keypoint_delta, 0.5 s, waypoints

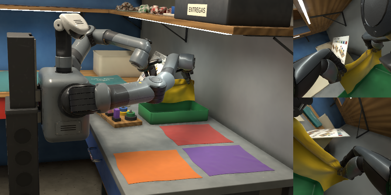R 230 371 1906, 30 84 45, -12 -43 89, 0, tips 16 35 124, 24 49 125, 6 49 125, -14 43 57. L 61 370 1846, 37 87 32, 1 34 -94, 0, tips 13 -45 119, 23 -46 123, 6 -59 121, -14 -43 56. Base. Camera 549, 1 24 97, 100 -5 0

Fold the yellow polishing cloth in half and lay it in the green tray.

R500501505499500503499499503t505535483i498482492m500483489r500499499 L501501502500499503499498503t507484492i499515492m500504498r500500500 B500500500
